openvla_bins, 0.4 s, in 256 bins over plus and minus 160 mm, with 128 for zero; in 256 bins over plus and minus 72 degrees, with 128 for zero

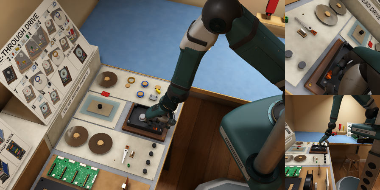R 67 128 1298, 26 67 70, -90 -10 42, 12, tips 17 28 107, 17 66 108, 7 44 74. Base. Camera 1145, 0 -62 -79

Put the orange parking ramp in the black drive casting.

131 128 128 128 127 129 32 128 128 128 128 128 128 128 128 128 128 128 128
